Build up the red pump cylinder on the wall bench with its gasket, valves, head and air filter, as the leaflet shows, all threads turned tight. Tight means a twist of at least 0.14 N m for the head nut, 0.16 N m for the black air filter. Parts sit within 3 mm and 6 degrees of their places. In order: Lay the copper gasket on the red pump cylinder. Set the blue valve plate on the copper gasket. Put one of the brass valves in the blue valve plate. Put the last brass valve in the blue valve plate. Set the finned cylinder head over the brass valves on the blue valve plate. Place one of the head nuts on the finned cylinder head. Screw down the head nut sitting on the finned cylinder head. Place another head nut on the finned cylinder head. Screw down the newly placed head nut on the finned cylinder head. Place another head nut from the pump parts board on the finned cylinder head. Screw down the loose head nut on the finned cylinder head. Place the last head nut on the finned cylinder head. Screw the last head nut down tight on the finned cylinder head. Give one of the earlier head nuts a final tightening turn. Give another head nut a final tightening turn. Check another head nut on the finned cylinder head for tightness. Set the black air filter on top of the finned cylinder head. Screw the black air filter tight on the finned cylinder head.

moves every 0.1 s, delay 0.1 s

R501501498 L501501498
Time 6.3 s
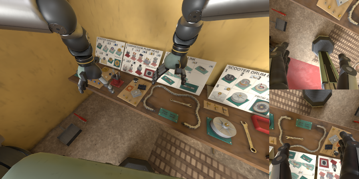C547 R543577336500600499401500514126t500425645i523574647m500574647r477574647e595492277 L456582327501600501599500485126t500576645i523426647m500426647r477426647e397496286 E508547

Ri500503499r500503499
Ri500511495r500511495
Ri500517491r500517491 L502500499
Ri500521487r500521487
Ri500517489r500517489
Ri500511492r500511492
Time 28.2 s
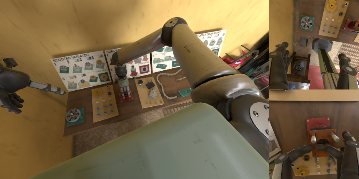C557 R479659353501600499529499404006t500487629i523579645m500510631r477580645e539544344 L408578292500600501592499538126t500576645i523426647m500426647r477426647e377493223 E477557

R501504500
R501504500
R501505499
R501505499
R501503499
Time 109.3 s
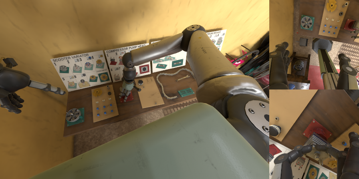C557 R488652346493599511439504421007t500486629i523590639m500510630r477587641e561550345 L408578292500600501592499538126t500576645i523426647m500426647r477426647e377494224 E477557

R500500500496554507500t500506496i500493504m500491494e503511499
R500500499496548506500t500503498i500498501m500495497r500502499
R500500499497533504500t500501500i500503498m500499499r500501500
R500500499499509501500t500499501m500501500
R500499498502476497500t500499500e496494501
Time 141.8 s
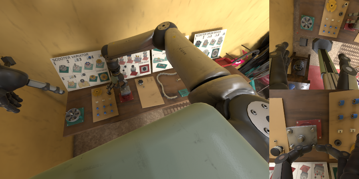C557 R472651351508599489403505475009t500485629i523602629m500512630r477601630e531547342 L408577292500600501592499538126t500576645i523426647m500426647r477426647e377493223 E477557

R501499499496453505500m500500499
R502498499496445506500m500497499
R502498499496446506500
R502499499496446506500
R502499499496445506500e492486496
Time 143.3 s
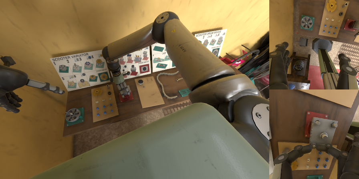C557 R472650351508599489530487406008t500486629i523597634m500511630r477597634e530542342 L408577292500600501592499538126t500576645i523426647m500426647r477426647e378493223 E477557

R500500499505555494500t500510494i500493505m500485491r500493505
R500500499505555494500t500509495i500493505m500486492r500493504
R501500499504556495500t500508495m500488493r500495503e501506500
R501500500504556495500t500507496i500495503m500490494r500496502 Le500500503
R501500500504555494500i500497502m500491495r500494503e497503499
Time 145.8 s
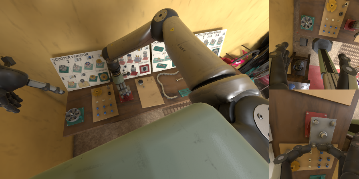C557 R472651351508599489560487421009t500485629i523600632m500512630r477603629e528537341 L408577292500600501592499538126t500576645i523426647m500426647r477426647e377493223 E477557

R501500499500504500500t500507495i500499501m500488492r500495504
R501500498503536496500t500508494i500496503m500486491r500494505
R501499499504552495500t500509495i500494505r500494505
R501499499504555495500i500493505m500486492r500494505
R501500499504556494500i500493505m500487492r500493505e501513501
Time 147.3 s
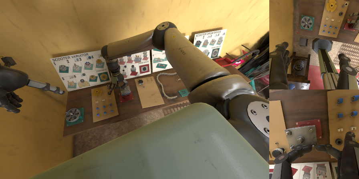C557 R472651351508599489404505471008t500486629i523586642m500511630r477586640e531546342 L408577292500600501592500538126t500576645i523426647m500426647r477426647e377493223 E477557

R501499499496446506500t500497499m500503500r500501500
R501499499496444506500t500497499i500502499m500503500e491485496
R502499499496445506500t500498500i500506496r500503499
R502499500496445506500i500514491r500508495
R502499499496445506500t500502500i500518486m500500501r500515490e497499499
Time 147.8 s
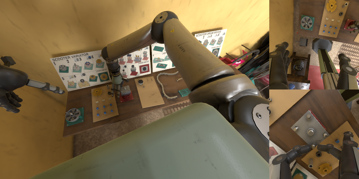C557 R472651351508599489474492404015t500482629i523584643m500514630r477588639e528538341 L408577292500600501592499538126t500576645i523426647m500426647r477426647e378493223 E477557

R502499499496445506500t500506500m500496501e499502500
R503500500496446505500e499502500
R502500500497457504500t500504499i500506495m500495498r500502499
R502500499498474503500t500508495i500502498m500487492r500495504e501505501
R501500499500505500500t500511493i500498502m500483488
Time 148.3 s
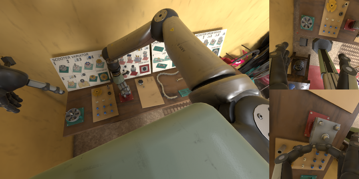C557 R472651351508599490565487425008t500486629i523598633m500512631r477602629e527537340 L408577292500600501592499538126t500576645i523426647m500426647r477426647e377493223 E477557

R501500499503536496500t500508494i500494505m500487491r500491507
R501500499504551495500t500509495i500494505m500486491r500495504
R501500498504555495500t500508495i500494504m500487492r500497502e504515502
R501500499504555494500t500508496m500488493
R500500499504556494500t500507496i500496502r500499500e499511500
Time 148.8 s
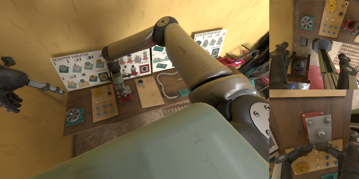C557 R472651351507599489512489401007t500487629i523592638m500511630r477590639e531543342 L408577292500600501592499538126t500576645i523426647m500426647r477426647e377493223 E477557

R500500499504556494500i500495503m500489494r500498501
R500500499505555495500i500494504m500490494r500496503e500506499
R500500499505555495500t500506497i500494503m500491495r500494503e499502501
R500500499504554495500t500505497i500497502m500492496r500496502e498502500
R500500499503543496500t500502499i500501499m500497499r500500499
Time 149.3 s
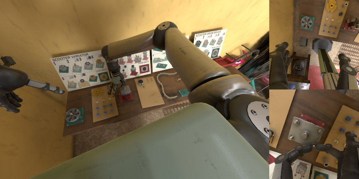C557 R472651351507599490420500440007t500486629i523584643m500511630r477586642e531547342 L408577292500600501592499538126t500576645i523426647m500426647r477426647e377493223 E477557

R500499499502525497500t500500499i500504498m500501500r500505497
R501499499499495500500e495496499
R501499499497464504500t500499499m500502500
R501498499496448506500t500499500m500502500
R501499498496444506500t500497500m500503500
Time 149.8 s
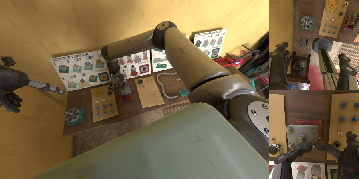C557 R472651351508599489416500446009t500485629i523587641m500512630r477588640e531544342 L408577292500600501592499538126t500576645i523426647m500426647r477426647e378493223 E477557

R501499499496444506500t500497500m500503500e490485496
R502499499496445506500i500502499r500502499
R502499499496445506500t500499500i500507495r500506496
R502500499496445506500t500502500i500515488m500500501r500514489e494492497
R502499500496445506500t500506501m500496501e498498499
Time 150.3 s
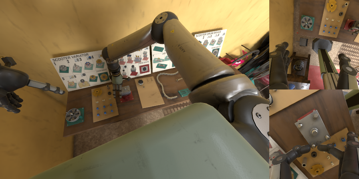C557 R472651351508599489495490401015t500482629i523589640m500515630r477590639e528539341 L408577292500600501592499538126t500576645i523426647m500426647r477426647e377493223 E477557

R503499500496446505500t500505500e499502500
R503500499497464503500t500503499i500503498m500495498r500503498
R502500499499485502500t500508495i500496503m500487492r500496504
Rt500511493i500494505m500483489r500494505
R501499499t500509494i500494505m500486491r500494505
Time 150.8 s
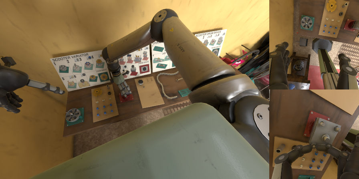C557 R473651351508599489564487424008t500486629i523601630m500511630r477602630e528537341 L408577292500600501592499538126t500576645i523426647m500426647r477426647e377493223 E477557

R501499499500501500500t500509495i500494505m500486492r500494505
R501499498501513499500i500493505m500488492r500494505
R500499498502528497500t500508496i500493505m500489493r500493505
R500500498503541496500t500507496i500493504m500490494
R500500498504551495500t500506497i500493504m500491495
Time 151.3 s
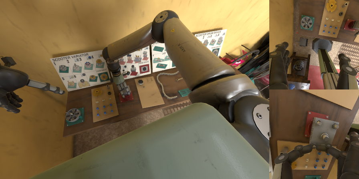C557 R472651351508599489540487409007t500487629i523590639m500511630r477591639e529540341 L408577292500600501592499538126t500576645i523426647m500426647r477426647e377493223 E477557

R499500498504554494500i500493504r500496502
R499500498504556494500t500505497i500493504m500492496r500496502e500514501
R499500499504557494500i500494503m500493496r500496502
R499500499504556494500r500495502e498509500
R499500499505556495500r500495502e499504499
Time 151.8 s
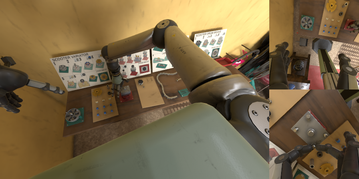C557 R472651351508599489443495418007t500486629i523580644m500511630r477585642e531547342 L408577292500600501592499538126t500576645i523426647m500426647r477426647e377493223 E477557

R499500499505555495500t500504498i500498501m500495497e498500500
R500500500503543496500t500502499i500499500m500498499r500501500
R500499500502526497500t500500499i500501500m500500501r500504499
R500499499500496500500t500499500m500501501e496497500
R500499499497465504500m500502500r500501499e495489499
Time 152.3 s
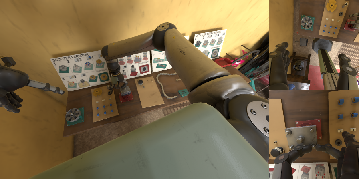C557 R472651351508599489403505476007t500486629i523579645m500511630r477583643e531548342 L408577292500600501592500538126t500576645i523426647m500426647r477426647e377493223 E477557

R501499499496449506500t500499500
R501499498496446506500t500498500m500503500
R501499498496445506500t500497500m500503500
R501499499496445506500t500497500m500503500e491485496
R502499499496445505500t500498500i500507496r500506496
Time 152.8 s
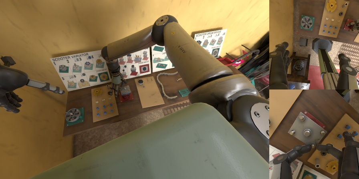C557 R472651351507599489464492407014t500483629i523580645m500514630r477584642e528539341 L408577292500600501592499538126t500576645i523426647m500426647r477426647e377493223 E477557

R502499500496445506500t500503499i500522485m500499500r500519487e496494498
R503499500496444506500t500506500i500521485m500495501e500501500
R503500499496446506500t500505498i500513490m500494498r500510492e499503500
R502500500497457504500t500501500i500506495m500499500r500504497e501504501
R502500500498474503500m500499500
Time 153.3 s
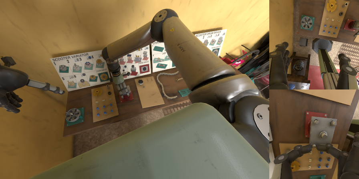C557 R472651351508599489553487417009t500486629i523600631m500512631r477601631e528537341 L408577292500600501592499538126t500576645i523426647m500426647r477426647e377493223 E477557

R501499499500505500500t500504498i500498502m500491496r500498502
R501499499503536496500t500509495i500495505m500484491r500494505
R501500499504552494500t500510493i500493506m500482488r500494505
R501500499504555494500t500510494i500492506m500484490r500494505
R501500500504555495500t500509495i500493505m500486492r500494505e502510501
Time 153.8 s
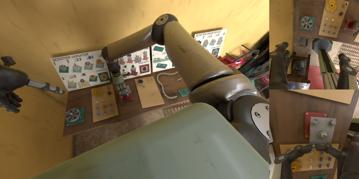C557 R472651351508599489522488403007t500486629i523597634m500511630r477597634e530544342 L408577292500600501592499538126t500576645i523426647m500426647r477426647e377493223 E477557

R501500499505555495500t500508496i500495504m500488493r500493505
R500500499505556494500t500506496i500498501m500489494r500494504
R500500499504556494500t500505497m500491495e498509501
R501500500504555495500m500492496r500495503e497503499
R501500500504553495500t500504498i500498501m500494497e498502499 Le500500502
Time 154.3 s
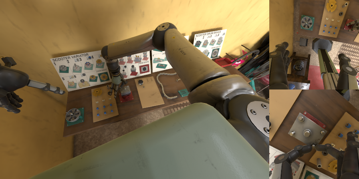C557 R472651351508599489434497425007t500486629i523588640m500510630r477589640e531547342 L408577292500600501592499538126t500576645i523426647m500426647r477426647e377493223 E477557

R501500499503543496500t500502499i500499501m500497499r500499501e498500499
R501499499502526497500t500499500i500500501m500501500r500503498e496498499
R501499499500495500500r500503498
R501499498497464504500t500499500
R501498498496449506500t500498500i500501499m500502500
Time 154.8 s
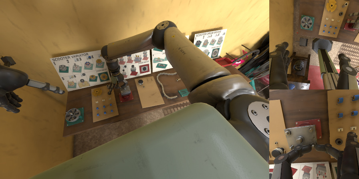C557 R472651351508599490405505470008t500485629i523588640m500511630r477588640e531546342 L408577292500600501592499538126t500576645i523426647m500426647r477426647e377493223 E477557

R501498499496445506500t500497500i500501499m500503500
R502499499496444506500t500496500m500504500
R502499499496444506500t500498500r500505497
R502499499495445506500i500510493r500509493
R502499499496445506500t500503500i500519486m500499500r500512490
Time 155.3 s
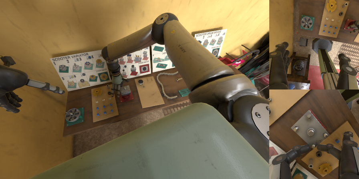C557 R472651351508599490474492404015t500481629i523584643m500514630r477590639e529539341 L408577292500600501592499538126t500576645i523426647m500426647r477426647e378493223 E477557

R502500500496445506500t500507500m500495500e497498499
R502500500496447505500t500506500e498504500
R502500500497464504500t500505500m500495500
R501500499499486502500t500500499m500497499
Rt500507495i500499501m500486491r500498502
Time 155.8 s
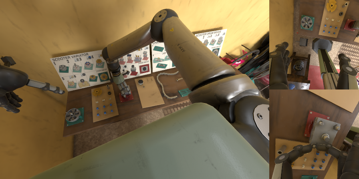C557 R472651351508599489562487423008t500486629i523602630m500512631r477602629e528537341 L408577292500600501592499538126t500576645i523426647m500426647r477426647e377493223 E477557

Rt500513490i500495504m500477482r500495504
R501499499500501500500t500517487i500492507m500473477r500494505
R501499499501512499500m500473478r500494505
R501500498502526497500t500518487i500494505m500471477r500494505
R501500498503533496500i500494505r500493505
